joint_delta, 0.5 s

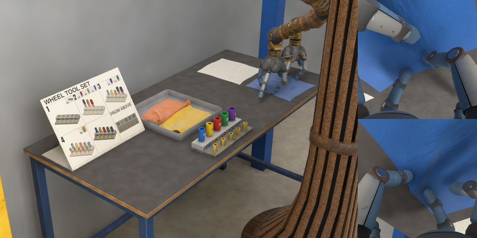R joints 93 68 -132 102 54 -58 19, 407 -518 19, 0 0 -100, 99 17 0, 39, tips 0 -26 179, 146 0 158, 0 33 180, -146 0 157. L joints -93 64 114 63 -75 -58 30, 415 -316 19, 1 0 -100, -99 -17 -1, 38, tips 0 26 179, 146 0 158, 0 -31 180, -146 0 157. Torso joints 601. Base. Camera -777 1902 1166, 55 -69 -47, -78 -63 0

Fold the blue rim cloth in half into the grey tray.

R499499499498501498500484t500505497i485500511m500489496r514500510 L505499500492498495502484t500495498i490500508m500511496r510500508 B500500500
